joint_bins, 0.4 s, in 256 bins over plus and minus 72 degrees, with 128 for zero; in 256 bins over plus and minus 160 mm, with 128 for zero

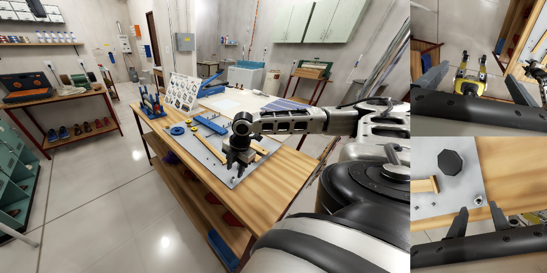R joints 73 90 -87 123 82 -78 123, 315 -382 81, 0 0 -100, -100 -1 0, 42. L joints 151 -5 -127 42 -22 114 -139, 403 16 531, 0 0 -100, 0 -100 0, 110. Torso joints 462. Base. Head -40 34. Camera 108 -57 494, 63 -53 -56, -64 -77 0

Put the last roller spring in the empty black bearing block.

127 127 127 127 127 130 128 98 128 128 128 128 128 128 128 255 128 128 128 128 128 128
